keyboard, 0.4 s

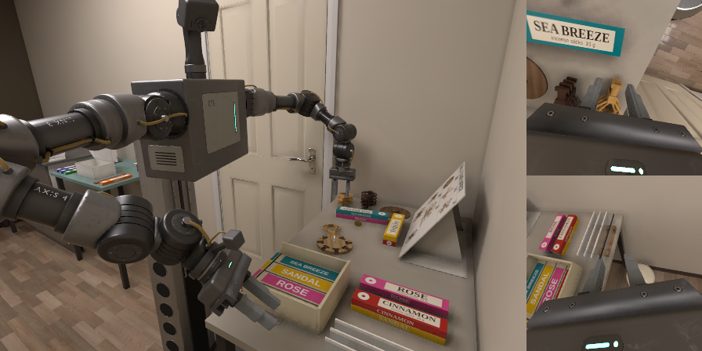R -1 373 405, 76 64 -15, -19 0 -98, 36. L 351 497 1267, 0 100 -1, -87 0 49, 42. Base. Camera 1423, -1 30 95, 100 4 0

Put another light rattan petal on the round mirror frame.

L> d14 f11 w37 e3
